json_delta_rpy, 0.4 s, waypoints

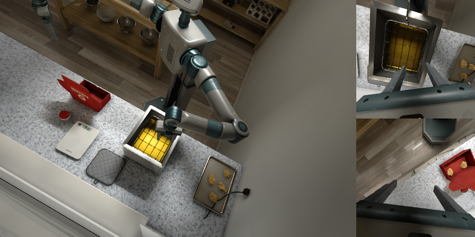R 704 -404 338, 0 0 -100, 15 99 0, 128. L 395 501 275, 0 4 -100, -82 57 2, 68. Base. Camera 677 741 1214, -38 -30 -87, -85 49 20

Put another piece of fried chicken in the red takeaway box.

{"right": {"position": {"x": 0.0, "y": -0.1, "z": 0.0}, "rotation": {"roll": 0.1, "pitch": 0.0, "yaw": 0.0}}, "left": {"position": {"x": -75.0, "y": 139.8, "z": -50.4}, "rotation": {"roll": -0.7, "pitch": 0.2, "yaw": 4.8}, "grip": 0.55}, "base": {"forward": 0.1, "left": 0.0, "turn_left": 0.0}}
